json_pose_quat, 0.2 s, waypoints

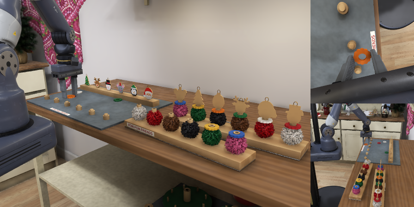R 415 83 78, -1 1 -100, -99 16 1, 38. Base. Camera -386 -686 348, 86 42 -29, 43 -90 -3
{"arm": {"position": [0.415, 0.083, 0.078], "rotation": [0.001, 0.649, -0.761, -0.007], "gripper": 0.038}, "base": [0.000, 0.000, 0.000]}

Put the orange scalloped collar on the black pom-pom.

{"arm": {"position": [0.405, 0.030, 0.083], "rotation": [0.004, 0.642, -0.766, -0.004], "gripper": 0.033}}
